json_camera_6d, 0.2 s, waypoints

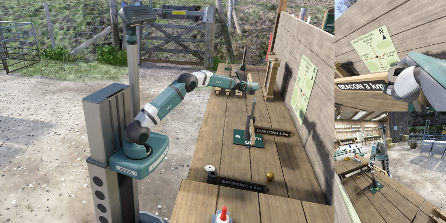R 543 -159 1604, 24 0 97, 96 14 -24, 12, tips 14 34 123, 20 63 124, 6 58 124. Base. Camera 931, 1 -90 -44
{"arm": {"position": [0.543, -0.159, 1.604], "rotation": [0.132, -0.991, -0.032, 0.962, 0.136, -0.235], "gripper": 0.012, "thumb": [0.014, 0.034, 0.123], "index": [0.020, 0.063, 0.124], "middle": [0.006, 0.058, 0.124]}, "base": [0.000, 0.000, 0.000]}

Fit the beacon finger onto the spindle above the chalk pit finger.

{"arm": {"position": [0.573, -0.156, 1.602], "rotation": [0.132, -0.990, -0.051, 0.955, 0.141, -0.261], "gripper": 0.000, "thumb": [0.019, 0.054, 0.116], "index": [0.020, 0.059, 0.123], "middle": [0.005, 0.043, 0.116]}, "base": [0.000, 0.000, 0.000]}
